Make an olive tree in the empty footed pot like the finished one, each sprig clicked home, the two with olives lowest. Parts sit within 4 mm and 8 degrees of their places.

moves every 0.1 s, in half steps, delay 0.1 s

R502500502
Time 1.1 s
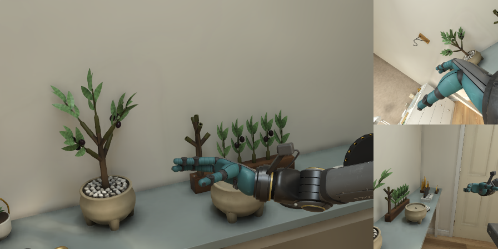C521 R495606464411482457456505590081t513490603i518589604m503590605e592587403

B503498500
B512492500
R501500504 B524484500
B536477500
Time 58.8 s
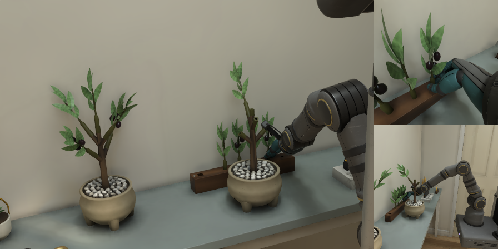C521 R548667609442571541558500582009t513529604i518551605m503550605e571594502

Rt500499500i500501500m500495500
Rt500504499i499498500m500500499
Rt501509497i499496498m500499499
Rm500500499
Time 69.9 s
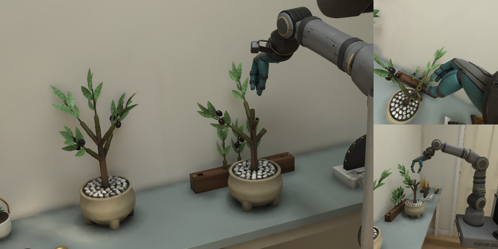C521 R537605572474597499481496598023t512522605i518557605m503557605e589586481

R558586582480492543500
R553606587484494544500
R546618590487496542500
R538626588489498541500e462530592
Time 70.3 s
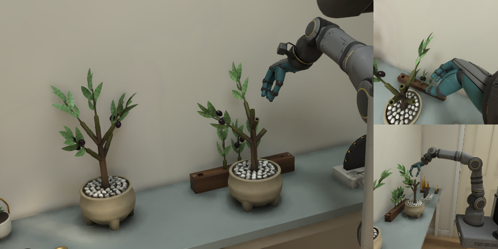C521 R545615583455588487476502597023t512522605i518557605m503557605e585587488

R526630586492500539500
R519634584494500538500
R513632581494502536500
R510630576495502534500
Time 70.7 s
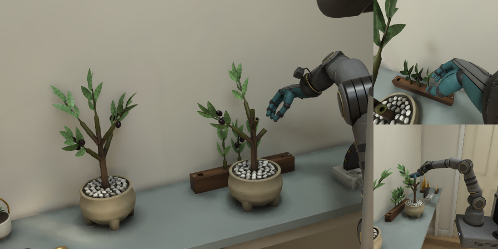C521 R549634597438576481474502597023t512522605i518557605m503557605e579593503

R501618564496502528500
R490604547497502522500
R476582527499502516500
R469564512
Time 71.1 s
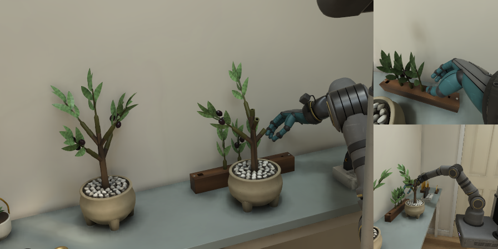C521 R550653607426565480474501597023t512522605i518557605m503557605e579603518

R473540502
hold
hold
hold
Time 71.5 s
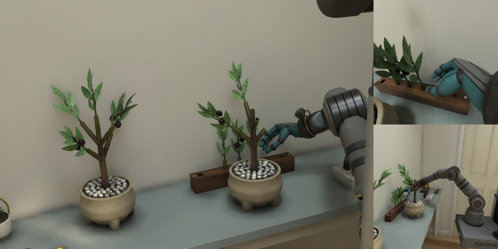C521 R546661609424561480475500597023t512522605i518557605m503557605e578606522

R498500500
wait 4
R500498500
hold
hold
R487508495t501503500i500498500m500499500
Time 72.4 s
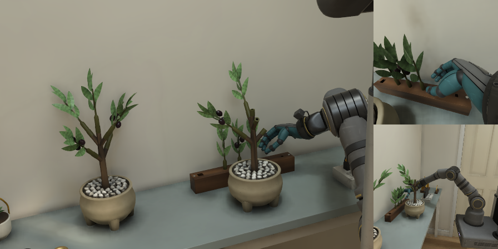C521 R545661609424562480475500597023t512522605i518557605m503557605e578606522

R475516493t501507499i500495499m500498500
R467524491t501502500i500498500m500499500
R467526493t500499500m500499500
R469524493
